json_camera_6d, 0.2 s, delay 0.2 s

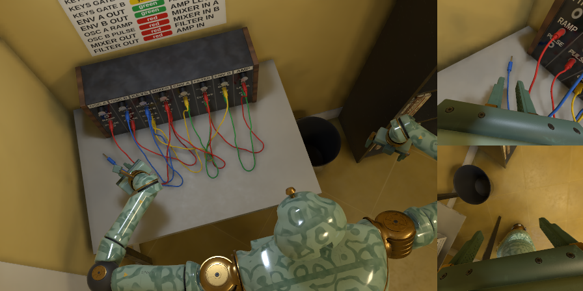R 602 20 1486, 6 36 93, 88 42 -22, 110. L -332 84 1422, -55 -21 81, 63 -74 24, 23. Base. Camera 2227, -6 -36 -93
{"right": {"position": [0.602, 0.020, 1.486], "rotation": [0.468, -0.834, 0.291, 0.881, 0.417, -0.222], "gripper": 0.110}, "left": {"position": [-0.332, 0.084, 1.422], "rotation": [-0.545, -0.639, -0.542, 0.629, -0.739, 0.239], "gripper": 0.023}, "base": [0.000, 0.000, 0.000]}

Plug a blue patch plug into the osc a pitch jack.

{"right": {"position": [0.602, 0.020, 1.486], "rotation": [0.468, -0.834, 0.291, 0.881, 0.417, -0.222], "gripper": 0.110}, "left": {"position": [-0.373, 0.069, 1.479], "rotation": [-0.546, -0.641, -0.540, 0.630, -0.739, 0.241], "gripper": 0.023}, "base": [0.000, 0.000, 0.000]}
